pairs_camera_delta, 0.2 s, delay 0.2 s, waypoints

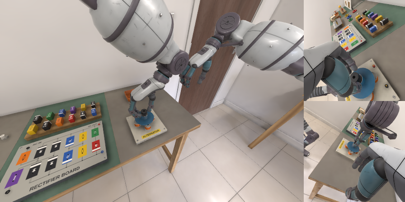R 214 -97 521, 0 78 63, -93 23 -29, 60, tips 21 18 153, 30 98 155, 5 99 154. L -39 44 478, 0 77 64, 91 -27 32, 35, tips 21 -30 153, 30 -85 154, 6 -86 154. Base. Head -20 39. Camera 432, 0 -78 -63

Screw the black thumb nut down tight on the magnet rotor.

R: position x=+0 y=+0 z=+0 rotation rx=+0.1 ry=+0.1 rz=-0.3 grip=-1 thumb thumb_x=+0 thumb_y=+0 thumb_z=+0 index index_x=+0 index_y=+0 index_z=+0 middle middle_x=+0 middle_y=+0 middle_z=+0 | L: position x=+0 y=+0 z=+0 grip=-9 thumb thumb_x=+0 thumb_y=-5 thumb_z=+0 index index_x=+0 index_y=+3 index_z=+0 middle middle_x=+0 middle_y=+4 middle_z=+0 | base forward=+0 left=+0 turn_left=+0.0
